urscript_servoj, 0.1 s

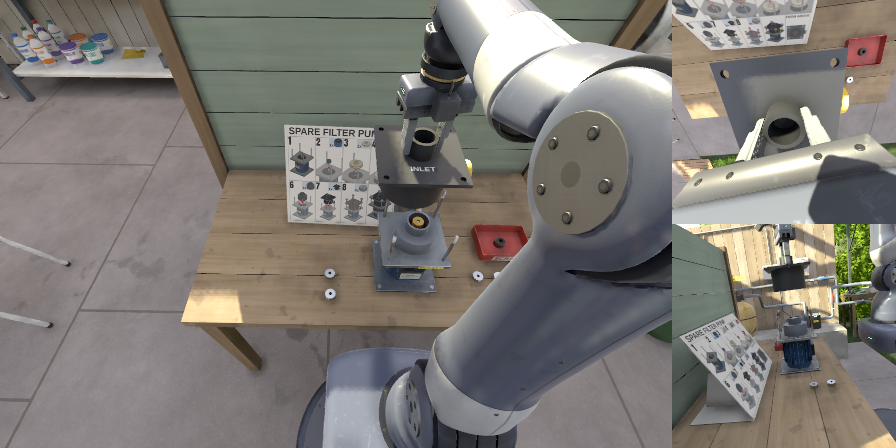R joints -2 14 76 1 90 -10, 455 20 441, -1 1 -100, 21 -98 -1, 49. Torso joints 503. Base. Camera 14 156 799, 59 2 -81, 4 -100 0
servoj([-0.0435, 0.2504, 1.3327, 0.0099, 1.5655, -0.1726])
rq_move(142)
set_torso([0.503])
set_base([0.000, 0.000, 0.0000])

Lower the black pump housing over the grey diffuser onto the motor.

servoj([0.0402, 0.2472, 1.3948, 0.0023, 1.5085, -0.2554])
rq_move(165)
set_base([0.000, 0.000, -0.0002])
